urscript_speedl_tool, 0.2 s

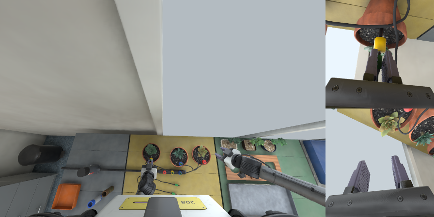R 357 721 -13, -27 91 32, -76 0 -64, 44. L -86 839 -78, 0 81 58, -100 -3 4, 12. Base. Head 0 69. Camera 1022, 0 93 36, 100 0 0

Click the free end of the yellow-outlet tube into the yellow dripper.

speedl(in_tool([0.000, 0.000, 0.000, 0.00, 0.00, 0.00]), a=5) # right
rq_move(135) # right
speedl(in_tool([0.019, -0.002, 0.020, 0.00, 0.02, -0.01]), a=5) # left
rq_move(254) # left
set_base([0.000, 0.000, 0.00])
set_head([0.00, 0.00])
